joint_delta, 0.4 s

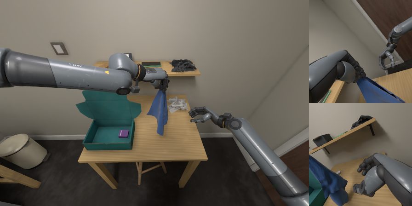R joints 0 46 -6 111 84 -40 31, 569 -214 965, 8 88 -47, 100 -9 1, 36, tips 17 21 123, 26 73 124, 6 73 125, -15 74 121. L joints 109 65 -104 118 83 -10 21, 573 -41 1149, 23 -31 -92, -36 85 -38, 0, tips 13 -50 121, 23 -45 123, 6 -56 129, -13 -47 121. Torso joints 700. Base. Head 0 42. Camera 133 -1 1461, 74 0 -67, 0 -100 0

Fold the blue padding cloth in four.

R499500501500502500499501t500499500i500500500m500500500r500500500 L344504638533120328862500t507478489i499512495m500518491r499500500 B500500500 E499500
